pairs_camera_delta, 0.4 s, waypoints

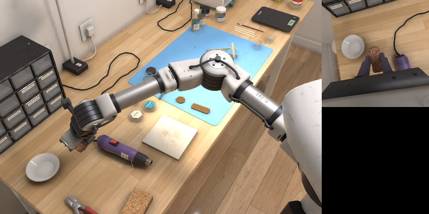R -273 110 961, -39 40 83, 57 -60 56, 28. Camera 886, 0 -68 -73

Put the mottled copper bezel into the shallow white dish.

position x=-113 y=+41 z=-9 rotation rx=+0.4 ry=-0.4 rz=+0.3 grip=-28
